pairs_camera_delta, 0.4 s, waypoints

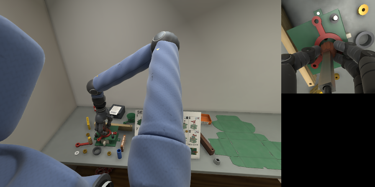R -248 256 932, 1 85 52, -48 46 -74, 24, tips 0 -26 176, 15 20 177, -15 20 178. Base. Camera 798, -1 -86 -51

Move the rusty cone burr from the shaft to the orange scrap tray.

position x=-1 y=-1 z=-2 rotation rx=-2.2 ry=-0.6 rz=+1.1 grip=-15 thumb thumb_x=+0 thumb_y=+38 thumb_z=-20 index index_x=+0 index_y=-29 index_z=-14 middle middle_x=+0 middle_y=-31 middle_z=-14
